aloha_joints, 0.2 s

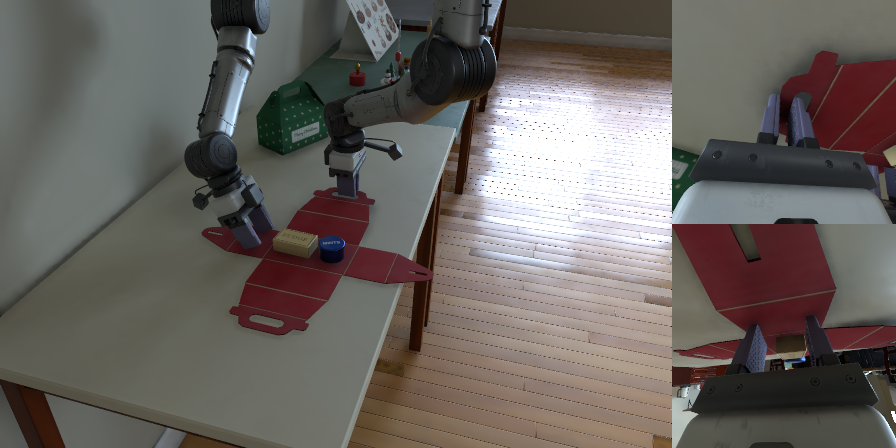R joints -21 2 -16 77 29 -56 -100, 163 -80 821, -7 46 -88, -99 -15 0, 50. L joints 8 6 -121 74 7 -62 36, -72 1 828, -7 -1 -100, 99 15 -7, 14. Torso joints 684. Base. Camera 934 506 1452, -74 -40 -54, -47 88 0
[0.133, 0.113, -2.105, 1.293, 0.125, -1.088, 0.629, 0.15, -0.363, 0.038, -0.276, 1.339, 0.514, -0.983, -1.745, 0.53, 0.684, 0.000, 0.000, 0.000]

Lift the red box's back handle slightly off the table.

[0.179, 0.157, -2.083, 1.416, 0.228, -1.106, 0.569, 0.10, -0.360, 0.037, -0.276, 1.331, 0.515, -0.979, -1.748, 0.53, 0.684, 0.000, 0.000, 0.000]
